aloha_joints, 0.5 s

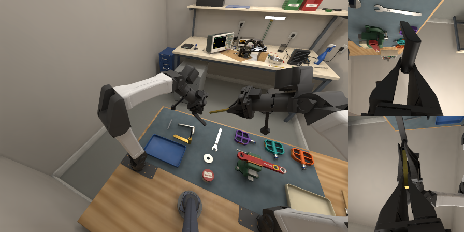R joints 32 -10 91 46 53 -38, 327 -39 298, 22 85 -48, -97 14 -21, 7. L joints 24 -4 99 47 53 -54, 370 80 205, 20 -75 -63, 97 8 22, 18. Camera -87 32 643, 62 27 -73, 40 -92 0
[0.417, -0.071, 1.734, 0.814, 0.920, -0.943, 0.24, 0.558, -0.181, 1.586, 0.811, 0.927, -0.671, 0.10]

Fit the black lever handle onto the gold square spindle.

[0.418, -0.070, 1.734, 0.825, 0.915, -0.955, 0.11, 0.558, -0.181, 1.596, 0.775, 0.931, -0.663, 0.00]
